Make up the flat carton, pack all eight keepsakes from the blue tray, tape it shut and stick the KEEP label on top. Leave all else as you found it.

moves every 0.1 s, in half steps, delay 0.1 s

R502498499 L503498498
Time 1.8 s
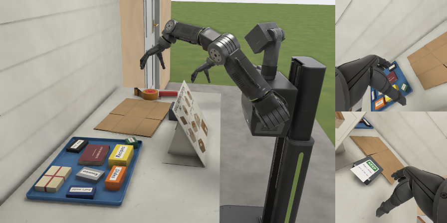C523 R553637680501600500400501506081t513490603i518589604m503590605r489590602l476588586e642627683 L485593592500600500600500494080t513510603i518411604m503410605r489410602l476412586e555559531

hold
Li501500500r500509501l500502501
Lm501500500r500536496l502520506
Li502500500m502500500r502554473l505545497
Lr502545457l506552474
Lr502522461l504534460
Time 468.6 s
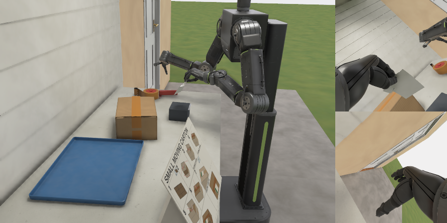C523 R499645775518589541482462591081t513490603i518589604m504589605r489590602l476588586e564623704 L525622642438565543554576463000t513467604i517458605m504457605r490460601l476460592e590617543

L392460440504552502500
L392470440504552502500
L393478441502550503500
L397488443501548502500
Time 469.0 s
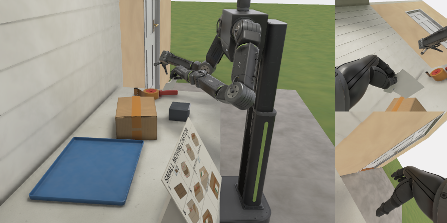C523 R499645775518589541482462591081t513490603i518589604m504589605r489590602l476588586e565623704 L508617633453564561540577450000t513467604i517459605m504457605r490460601l476460592e573603529

L399496445501546502500
L401504445501546502500
L403508447501546502500
L401512448503546500500
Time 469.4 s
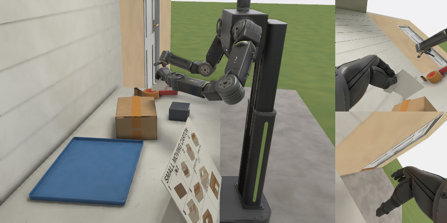C523 R499645775518589541482462591081t513490603i518589604m504589605r489590602l476588586e565623704 L491618625470563572524578442000t513467604i517459605m504457604r490460601l476460592e562598529

L402512450503546500500e410500560
L413510454501542502500
L429510463501534502500
L454506474501522502500t502490497i499510496m500503499
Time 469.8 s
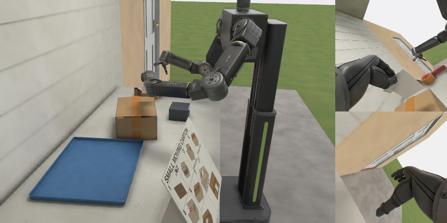C523 R499645775518589541482462591081t513490603i518589604m504589605r489590602l476588586e565623704 L476620617488561578509579439000t513467604i517459605m504457604r490460601l476460592e547597539

L478502486500512500500
hold
hold
Lt502488496i500510496
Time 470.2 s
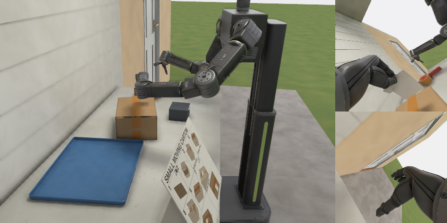C523 R499645775518589541482462591081t513490603i518589604m504589605r489590602l476588586e565623704 L473620615492561579506579439000t513467604i516459605m504457605r490460601l476460592e543596542

hold
hold
hold
L504498502
hold
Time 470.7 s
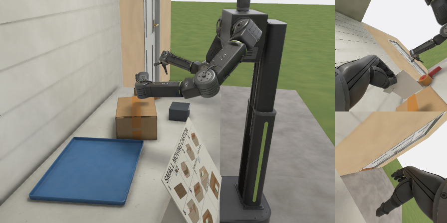C523 R499645775518589541482462591081t513490603i518589604m504589605r489590602l476588586e565623704 L473620615492561578506579439000t512467604i516459605m504457605r490460601l476460592e543596542

hold
hold
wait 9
L502520506
L501540512
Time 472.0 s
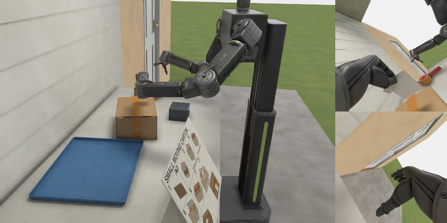C523 R499645775518589541482462591081t513490603i518589604m504589605r489590602l476588586e565623704 L473621616492561578506579439000t512467604i516459605m504457605r490460601l476460592e543597543

L500562517
L499570516
L501572502498498501500
L504566485
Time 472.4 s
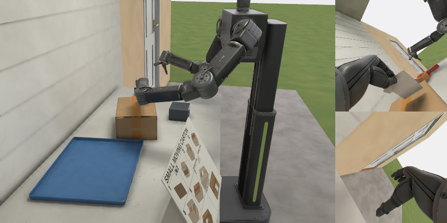C523 R499645775518589541482462591081t513490603i518589604m504589605r489590602l476588586e565623704 L473632618492561579506579439000t512467604i516459605m504457605r490460601l476460592e542600549

L506562471
L507558465
L507556465
L505552466
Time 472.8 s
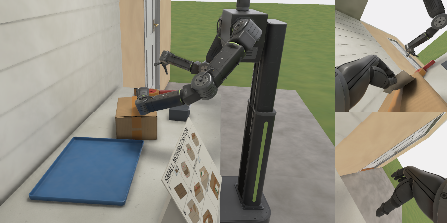C523 R499645775518589541482462591081t513490603i518589604m504589605r489590602l476588586e565623704 L474641614491561578506579439000t512467604i516459605m504457605r490460601l476460592e542602552

L505546472
L505540476t501491497i501508497m500501500
L504526485t500497499i500502499
Lt500501500i500499500m500499500r500499500
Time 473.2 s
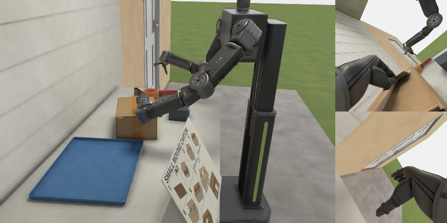C523 R499645775518589541482462591081t513490603i518589604m504589605r489590602l476588586e565623704 L474649609491561578506579439000t512468605i516459605m504457605r490459601l476460592e540603557

Lm500498500r500499500l500498500
Lt500501500i499497501m500497500r500498500l500497500
Lt501501499i499494501m500497500r500497500l499497500
Lt501505499i499491501m500494500r500493500l500494500
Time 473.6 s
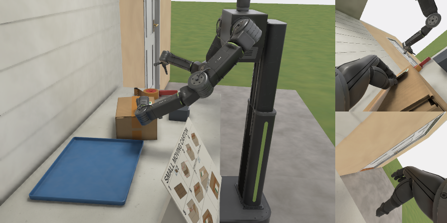C523 R499645775518589541482462591081t513490603i518589604m504589605r489590602l476588586e565623704 L474650609491562578506579439001t512470605i515457606m504455605r490458601l476458592e539603558

Lt501507499i500486500m500493500r500490501l500489500
Lt501508500i502490499l500491500
Lt501508501i502493499
L504498492t501508501i502499499r500498500l501496500
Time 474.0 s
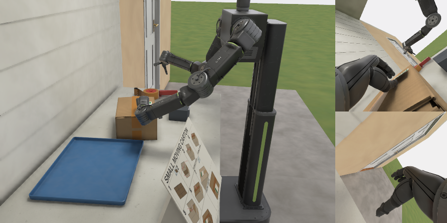C523 R499645775518589541482462591081t513490603i518589604m504589605r489590602l476588586e565623704 L474650609491562578506579439013t512473603i516447605m504448605r490448602l476448592e539603558

L505496476
L506492461t501508501r500499500
L508480450t500508501
L508468453t499507501
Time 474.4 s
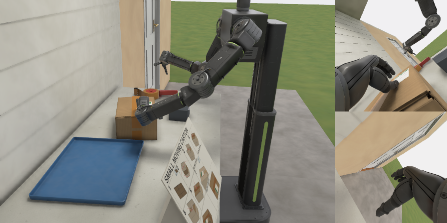C523 R499645775518589541482462591081t513490603i518589604m504589605r489590602l476588586e565623704 L474649604491562578506579438017t514478604i517447605m504448605r490447602l477445592e540603555

L505458466t499504501
L505454486t499496500
L504466499t500493500
L504480502
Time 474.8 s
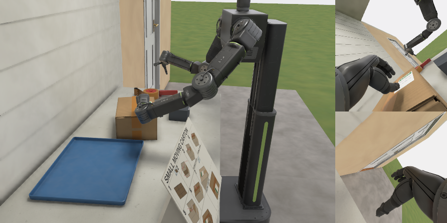C523 R499645775518589541482462591081t513490603i518589604m504589605r489590602l476588586e565623704 L475642600491562578506578438018t513478604i517447605m504448605r490447602l477445592e543601548

Lt500496500
hold
hold
hold
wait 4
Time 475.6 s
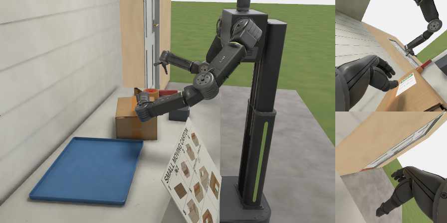C523 R499645775518589541482462591081t513490603i518589604m504589605r489590602l476588586e565623704 L475641600491562578506579438014t513474604i517447605m504448605r490447602l477445592e543601548

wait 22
L496498525492500499500
L487498554480500497500
L477496591468500496500
L471494617456500494500
L467496632449500495500
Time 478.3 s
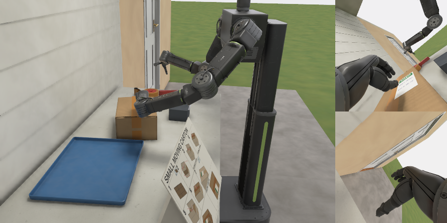C523 R499645775518589541482461591081t513490603i518589604m504589605r489590602l476588586e565623704 L472642610493571570507571430014t513474604i517447605m504448605r490447602l477445592e540599549

L469500631450500496500
L475520602462500498500
L485538568474500499500
L493548532
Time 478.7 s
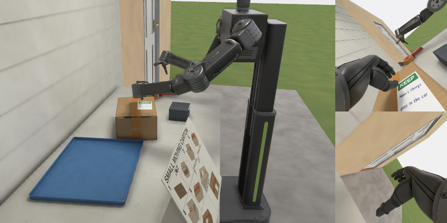C523 R499645775518589541482462591081t513490603i518589604m504589605r489590602l476588586e565623704 L467644629496586550509551414014t513474604i517447605m504448605r490447602l477445592e531595558

L500544510
L505534486
L505522466
L509516447t500505501
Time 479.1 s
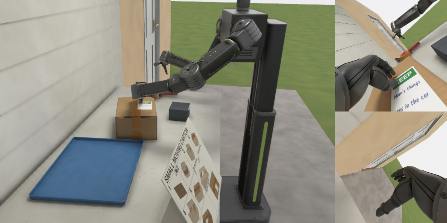C523 R499645775517589541482462591081t513490603i518589604m504589605r489590602l476588586e565623704 L467651630496588547509547412007t512468603i517447605m504448605r490447602l477445592e531596562

L508510433t500510503
L510506421t499514504
L513506422t499517505
L522506432t498519505
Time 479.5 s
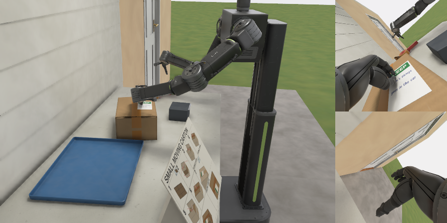C523 R499645775518589541482462591081t513490603i518589604m504589605r489590602l476588586e565623704 L468652620496588547509547412003t514463601i517447605m504448605r490447602l477445592e534596556

L534506451t498521505
L544506478t498523505
L545506504t498525504
L533508533500500500500t500527504
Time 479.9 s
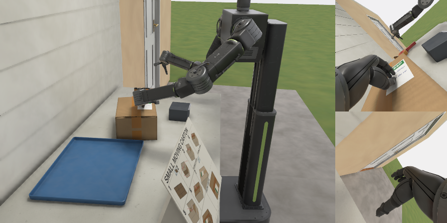C523 R499645775518589541482462591081t513490603i518589604m504589605r489590602l476588586e565623704 L471651613495588547509547412004t512465602i517447605m504448605r490447602l477445592e537596550

L520510555t503527504
L510514572t507525504
L502516582t509522503
L498512583t509521503
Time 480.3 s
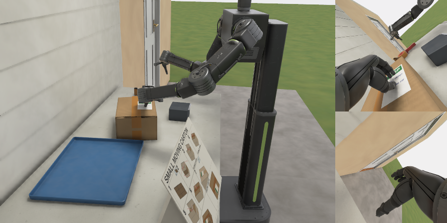C523 R499645775517589542482461591081t513490603i518589604m504589605r489590602l476588586e565623704 L475650619494588547509547412014t507474603i517447605m504448605r490447602l477445592e538596549

L495500572t507520502
L499468550t504518502
L503438528t502515501
L504420509t500507500
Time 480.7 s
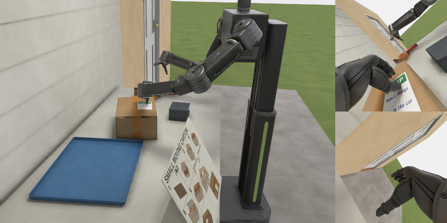C523 R499645775518589541482462591081t513490603i518589604m504589605r489590602l476588586e565623704 L474647631496589546509546412029t516489606i517447605m504448605r490447602l477445592e534595553

L504420499t497489499
L505446496t496483498
L505472496t497484498
L503490500
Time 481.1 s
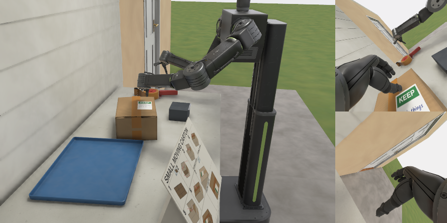C523 R499645775517589541482462591081t513490603i518589604m504589605r489590602l476588586e565623704 L474636632495588547509547412020t514481605i517447605m504448605r490447602l477445592e534590548

hold
hold
hold
hold
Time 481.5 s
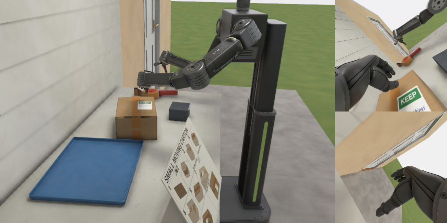C523 R499645775518589541482462591081t513490603i518589604m504589605r489590602l476588586e565623704 L474635632495588547509547412015t513475604i517447605m504448605r490447602l477445592e534590548

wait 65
Li500499500
Lt499507501i501491502m500495501r500503498
Lt499519502i501481503m500483503r501514488l502509496
Lt500530500i502470500m501471502r502520472l505519483
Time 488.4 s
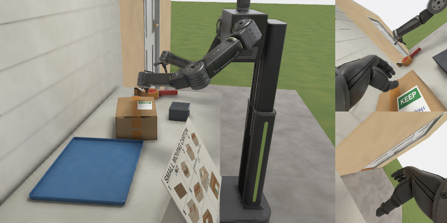C523 R499645775518589541482462591081t513490603i518589604m504589605r489590602l476588586e565623704 L474635632495588547509548412021t513478605i518442606m504445606r490449601l477446592e534590548

Lt500529498i502473497m502473500r502517463l506522468
Li501482496m502478497r501506470l503512466
Lr500500483
Lr500498492l500499488
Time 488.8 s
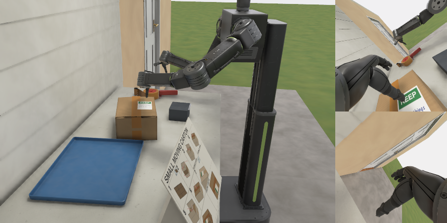C523 R499645775518589541482462591081t513490603i518589604m504589605r489590602l476588586e565623704 L474635632495588547509548413080t512508604i520412604m505414606r492468562l482468558e534590548

hold
Lr500499497
R502494499 L502494499l500500499
R502480499e497480500 L502480499r500500499e497480502
